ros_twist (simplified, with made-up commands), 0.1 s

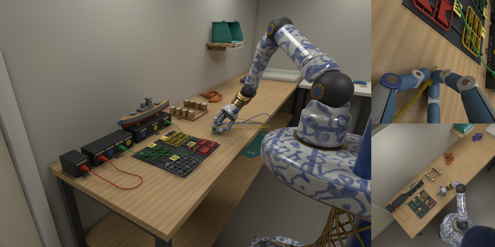R 500 -118 22, 37 65 -67, 92 -15 36, 6, tips 0 -13 146, 5 2 145, -12 8 146. Base. Camera 49 826 514, 51 -76 -41, -83 -55 0

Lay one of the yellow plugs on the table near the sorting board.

twist: {linear: {x: 0.000, y: 0.000, z: 0.000}, angular: {x: 0.00, y: 0.00, z: 0.00}}
gripper: {position: 0.003}
thumb: {thumb_x: 0.000, thumb_y: -0.031, thumb_z: 0.011}
index: {index_x: 0.000, index_y: 0.000, index_z: 0.000}
middle: {middle_x: -0.025, middle_y: 0.030, middle_z: 0.015}
cmd_vel: {linear: {x: 0.000, y: 0.000}, angular: {z: 0.00}}
